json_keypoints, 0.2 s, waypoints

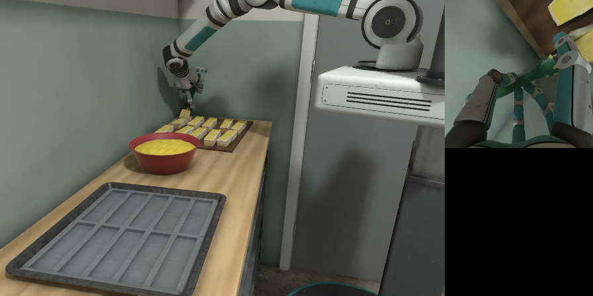R 816 -226 964, 24 -77 -59, 97 25 6, 18, tips 0 -17 147, 89 -29 145, 10 13 146, -11 14 147, -96 -31 142. Base. Camera -24 903 1205, 49 -80 -34, -85 -52 2
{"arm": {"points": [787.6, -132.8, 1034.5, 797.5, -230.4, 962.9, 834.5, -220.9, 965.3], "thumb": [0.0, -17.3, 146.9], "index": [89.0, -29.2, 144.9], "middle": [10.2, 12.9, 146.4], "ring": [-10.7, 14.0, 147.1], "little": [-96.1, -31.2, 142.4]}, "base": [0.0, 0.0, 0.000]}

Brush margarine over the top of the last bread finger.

{"arm": {"points": [794.6, -159.3, 1033.6, 812.1, -255.3, 962.8, 834.6, -249.4, 964.2], "thumb": [-1.0, 12.8, 125.9], "index": [89.8, -29.6, 145.0], "middle": [11.0, -6.9, 137.2], "ring": [-7.7, -10.0, 133.2], "little": [-95.8, -31.2, 142.5]}, "base": [-0.1, 0.2, 0.000]}
